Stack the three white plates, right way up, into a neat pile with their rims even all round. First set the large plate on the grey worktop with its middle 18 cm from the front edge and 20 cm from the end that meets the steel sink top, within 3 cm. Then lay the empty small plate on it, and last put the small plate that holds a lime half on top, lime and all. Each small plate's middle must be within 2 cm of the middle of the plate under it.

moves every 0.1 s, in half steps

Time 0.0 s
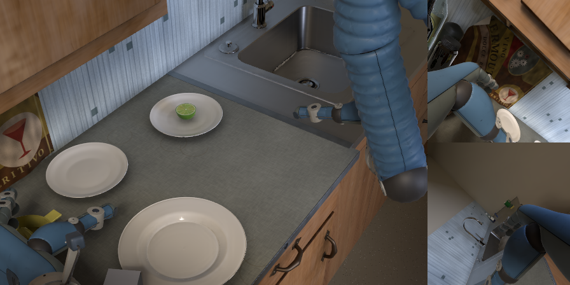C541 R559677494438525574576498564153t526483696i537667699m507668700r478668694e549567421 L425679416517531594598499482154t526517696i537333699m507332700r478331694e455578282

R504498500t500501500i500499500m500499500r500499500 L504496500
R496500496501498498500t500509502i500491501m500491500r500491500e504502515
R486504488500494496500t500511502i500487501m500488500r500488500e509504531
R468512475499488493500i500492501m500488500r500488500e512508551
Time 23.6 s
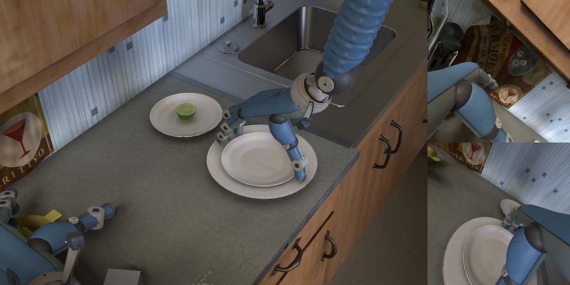C541 R521728502496600499420498560153t529463685i537687687m507686689r478678689e584560466 L425679416517531594598499483154t526517696i537333699m507332700r478331694e455578281

R501502498t496493496i500508492m500506494r500511491
Rt496488491i499507491m500519484r500527479
Rt499488490i500511487m500513485r500519483
R503494499t501494493i500508491m500508491r500509490
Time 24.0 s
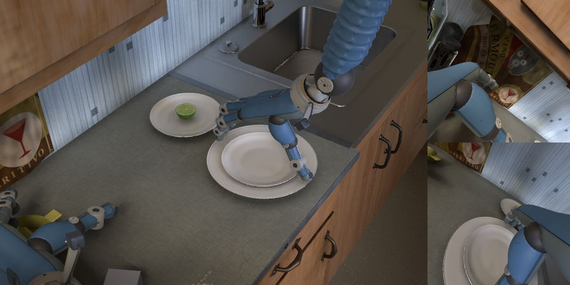C541 R521728502496600499420498560153t526450675i537698675m507701673r478700670e584560466 L425679416517531593598499482154t526517696i537333699m507332700r478331694e455578281

R503488499m500500498r500502496
R503476499t500499498
R500458500t500499498
R492434507
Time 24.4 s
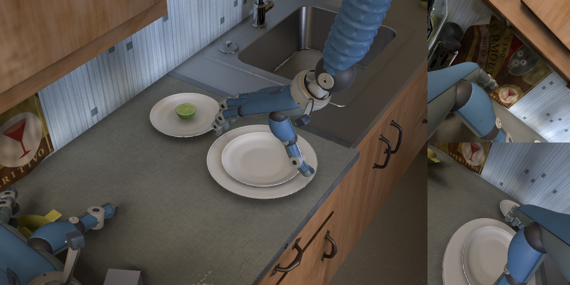C541 R521725502496600499420498560153t526448672i537701672m507701673r478702668e585558466 L425679416517531593598499482154t526517696i537333699m507332700r478331694e455578281

R481418520500498500500
R457426545501494503500
R431450570501490503500
R411480592503488504500
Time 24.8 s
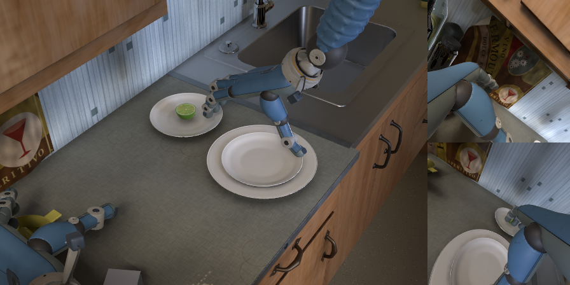C541 R514715508496600499418497558153t526448672i537701672m507701673r478702667e591553465 L425679416517531594598499483154t526517696i537333699m507332700r478331694e455578281

R401502603503488504500
R399510608504488506500
R397514607504488509500
R399514608504488509500
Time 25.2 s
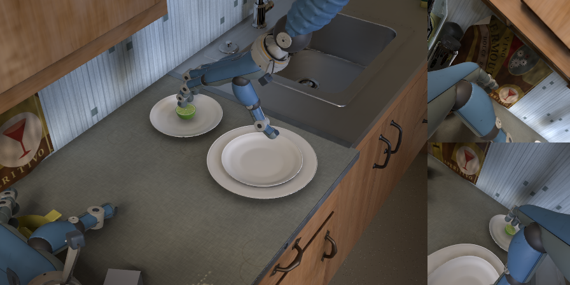C541 R498717524497600498414498551153t526448672i537701672m507701673r478702667e593565475 L425679416517531593598499483154t526517696i537333699m507332700r478331694e455578282

R399516606505488512500
R401516607505488512500
R402518605505490512500
R413522597504492509500
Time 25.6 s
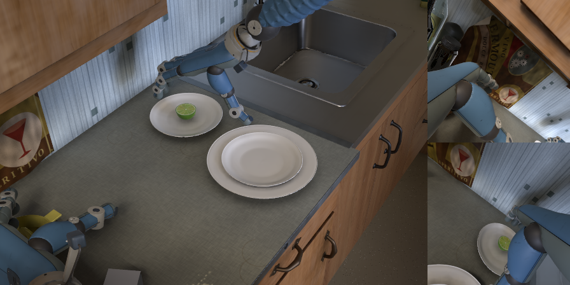C541 R482720540496600498410497544153t526448672i537701672m507701673r478702667e594586486 L425679416517531593599499483154t526517696i537333699m507332700r478331694e455577281

R425528583504494504500
R443532559502498501500
R461534537501500498500
R478526516
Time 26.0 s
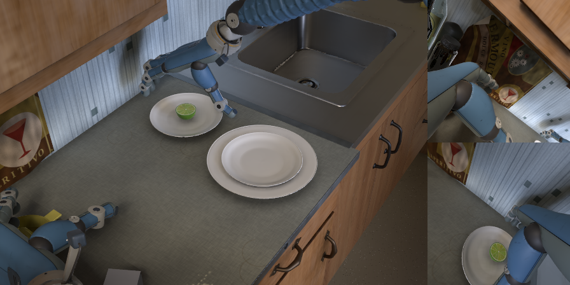C541 R474725550498600497409500542153t526448672i537701672m507701673r478702667e589606488 L425679416517531593598499483154t526517696i537333699m507332700r478331694e455577282

hold
L502496496
hold
hold
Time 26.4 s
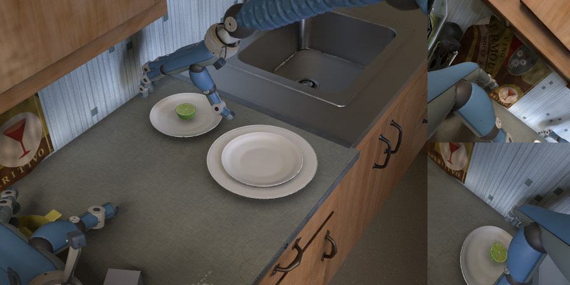C541 R473727551497600497410499543153t526448672i537701672m507701673r478702667e587609488 L426679416517531593598499482154t526517696i537333699m507332700r478331694e455577281

R502496496
hold
hold
R503496495
R501494494 L502496496
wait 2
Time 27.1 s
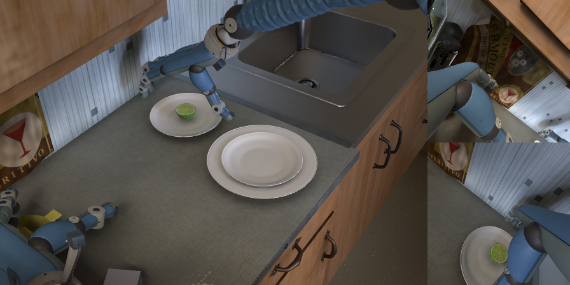C541 R473727551497600498410498543153t526448672i537701672m507701673r478702667e587609488 L425679416517531593598499483154t526517696i537333699m507332700r478331694e455577281

R501512494t500507507i500491509m500491509r500491509
R501528494t500511511i500488512m500488512r500487512
R501538494t500511510i500487512m500488512r500487512
R502536496t500511507i500487511m500487510r500487510
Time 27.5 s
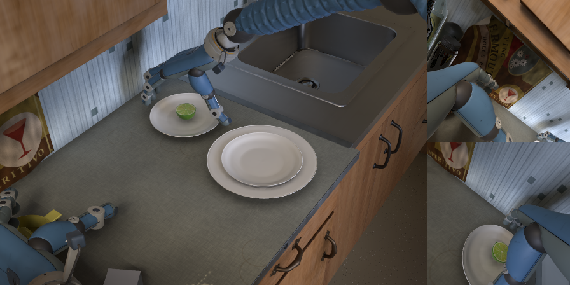C541 R472730550497600498410499543153t526458682i537690683m507690685r478690679e586612487 L425679416517531593598499483154t526517696i537333699m507332700r478331694e455577281

R502520496t500510506i500487510m500487510r500488509
Rt500505504i500493505m500495503r500494504
Rt500500501i500499499m500503497
Rt500499497
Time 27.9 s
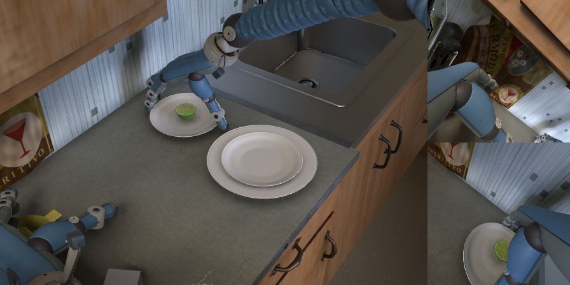C541 R472733550497600498410498543153t527461685i537684689m507682690r478680686e586615487 L425679416517531593598499483154t526517696i537333699m507332700r478331694e455577281

Rt500500498i500496501m500499500r500500501
Rt499505501i500493503m500496502r500496503
Rt498503502i499491505m500494504
Rt499505502i499491504m500496502r500496502
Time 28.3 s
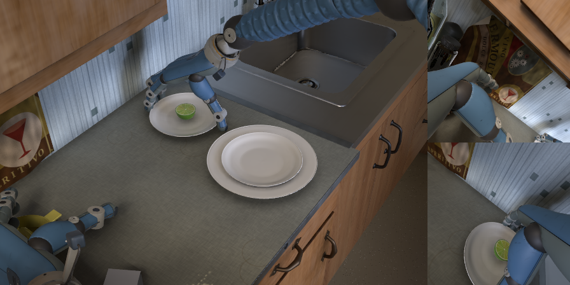C541 R472733550497600498410498543153t527464685i538684688m507683690r478677688e586615487 L425679416517531593598499482154t526517696i537333699m507332700r478331694e455577281

Rt499504502m500495502
Rt499504501i499489504
Ri499488505
Rt498504501i499487505m500494501
R505486494
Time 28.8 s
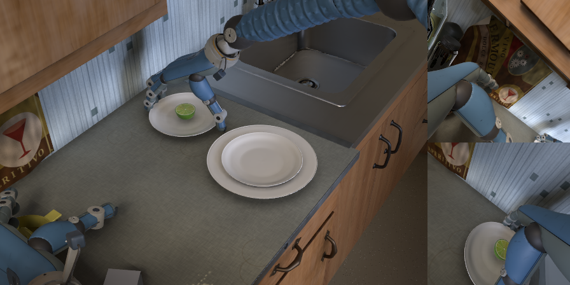C541 R472733550496600498410498543153t528467686i537685688m507683690r478677689e586615487 L425679416517531593598499482154t526517696i537333699m507332700r478331694e455577281

R506472492t498505502i499485506m501493502r500498501
R509450491
R509432491t497506502i499485506r500497501 L504496497
R509426491
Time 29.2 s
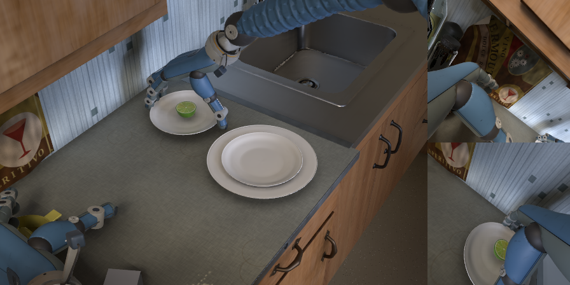C541 R473729550497600498410498543153t527466686i537684689m507683691r478676689e588609488 L425679416517531593598498482154t526517696i537333699m507332700r478331694e455577281

R507434490
R506456492
hold
hold
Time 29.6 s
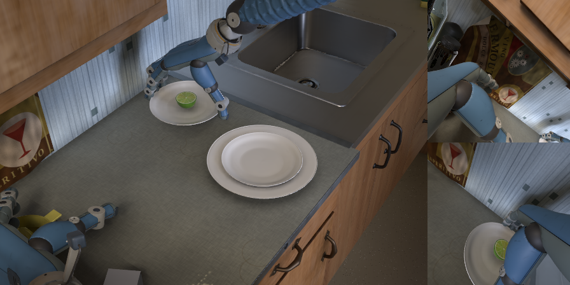C541 R474722549497600498410498543153t527466687i538684689m507683691r478676689e589603488 L425679416517531594598499483154t526517696i537333699m507332700r478331694e455577281

hold
hold
hold
hold
hold
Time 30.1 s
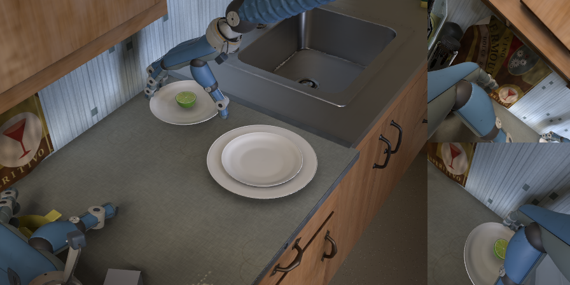C541 R474722549497600498410498543153t527466687i538684689m507683691r478676689e589603488 L426679416517531593598499482154t526517696i537333699m507332700r478331694e455577281

R511490488
R520486479500502500500t498506501i499485505r501497501
R534482463500504500500
R548476450500506500500
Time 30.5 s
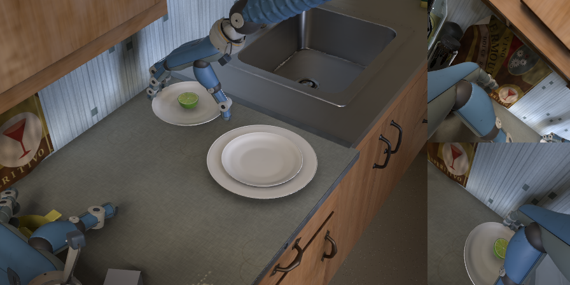C541 R476721546496600498410497544153t528467687i538685688m507683691r478676689e591599488 L425679416517531593598499482154t526517696i537333699m507332700r478331694e455577281

R563476433500508500500
R576476420501508498500
R587480412499510497500
R594482406498510495500t496504501
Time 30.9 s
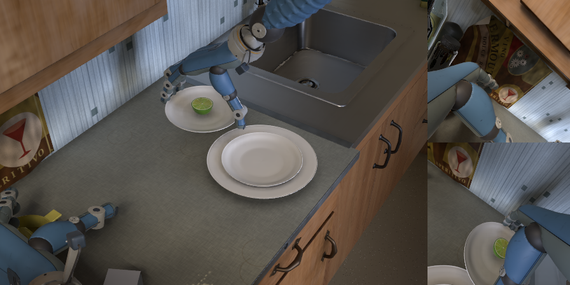C541 R487718535494600500413495549153t528467687i538685688m507683691r478676689e593581484 L426679416517531594598499482154t526517696i537333699m507332700r478331694e455578281

R596486403496510494500
R598490404496510494500
R598494404496510494500
R598498404496510494500
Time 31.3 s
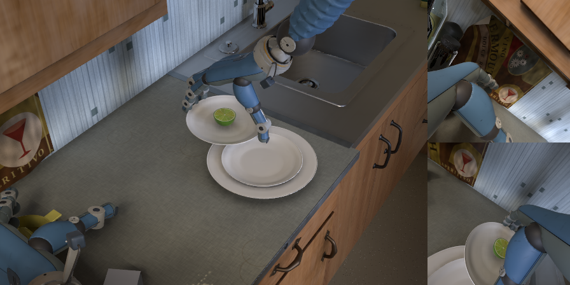C541 R502717521493600500416494554153t527466687i538684688m507683691r478676689e592565475 L425679416517531594598499482154t526517696i537333699m507332700r478331694e455578281

R598500404497510492500e465446435
R595502405497510492500e464454437
R588510410496508494500e463470445
R578520421496508494500e463488461
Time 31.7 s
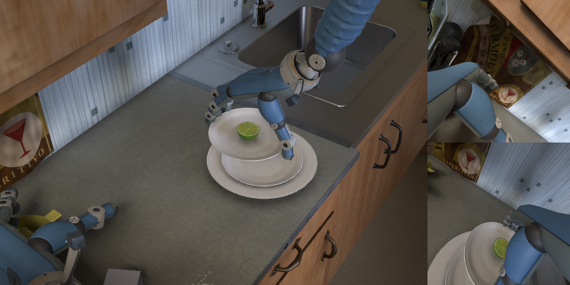C541 R516717507494600501419494559153t527466687i538684688m507683691r478676689e588555464 L425679416517531594598499482154t526517696i537333699m507332700r478331694e455578281

R556538443i498484506r501496501e463516484
R532548467e465536503
R514550485
R505542494
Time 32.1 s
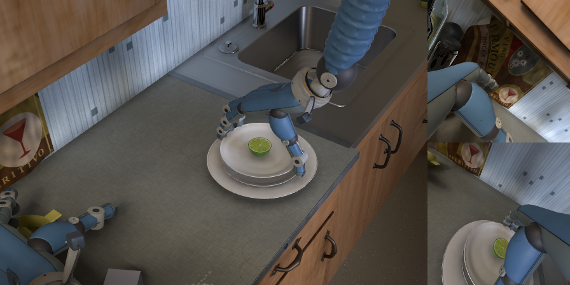C541 R521725502496600500420497560153t527466687i538684688m507683691r478676689e583557462 L425679416517531593598498483154t526517696i537333699m507332700r478331694e455578282

R502524496
hold
hold
R504496497
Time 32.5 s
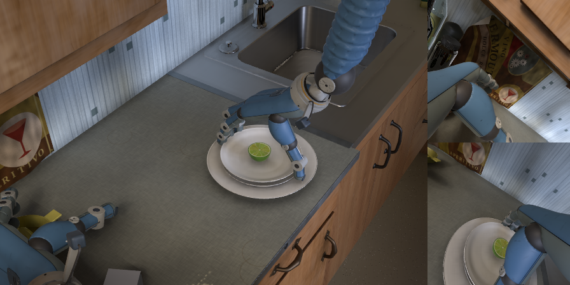C541 R521727502496600499420498560153t527466687i538684688m507683691r478676689e581559463 L425679416517531593598499482154t526517696i537333699m507332700r478331694e455577282

hold
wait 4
R502498501
Ri498483507m501495501
hold
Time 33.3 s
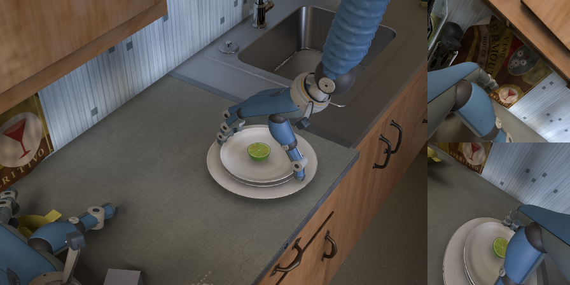C541 R521727502496600499420498560153t527466687i538684688m507683691r478676689e581559463 L425679416517531594598499483154t526517696i537333699m507332700r478331694e455578282

hold
R503500499t497502501i499491503m500497500r501498501
R503502499t499500500i500500499m499500500r499500500
R503504499t501499499i500502498m500502499r500502499
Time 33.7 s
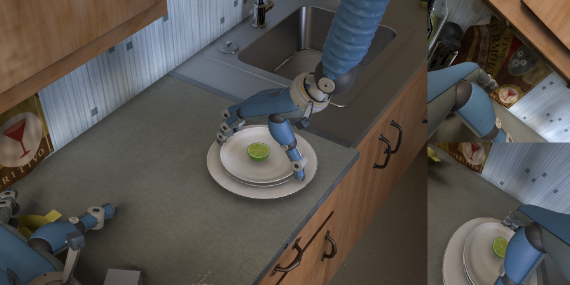C541 R521727502496600499420498560153t527466687i538685689m507683690r478676689e581560463 L425679416517531594598499482154t526517696i537333699m507332700r478331694e455578282

R503504499t503497498i500503498m500503498r500503498
Rt505496497i500503497m500504497r501504497
Rt499492496i500507493m500506494r500512491
Rt495488488i499508490m500517483r500517485
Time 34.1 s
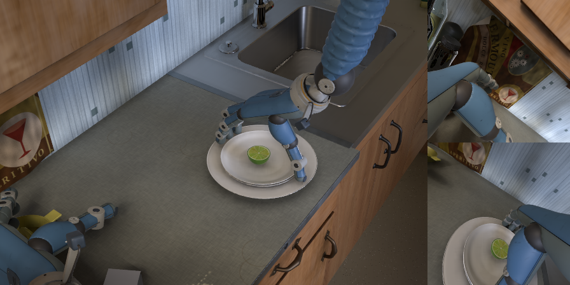C541 R521728502496600499420498560153t530460683i538689684m507688686r478682685e581560463 L425679416517531593598499482154t526517696i537333699m507332700r478331694e455578282

Rt495490487i499510489
R503494499t499492489i500508492m500509492r500508492
R504490497t507489489m500501499r500508493
R503476499t515493493r500506495
